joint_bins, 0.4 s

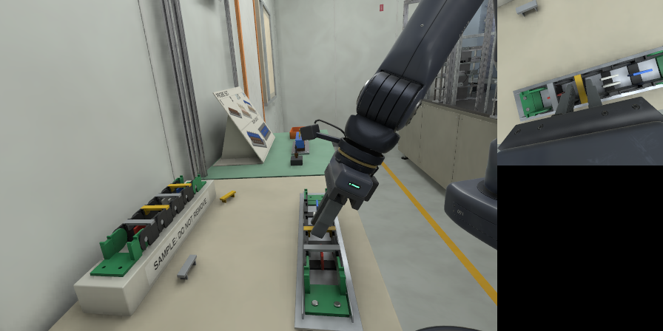R joints -9 30 111 137 -19 67, 495 23 926, 43 -15 -89, -31 -95 1, 24. Torso joints 523. Base. Camera 641 441 1179, -8 -95 -30, -99 12 -11

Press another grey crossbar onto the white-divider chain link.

130 118 126 145 124 104 57 128 128 128 128
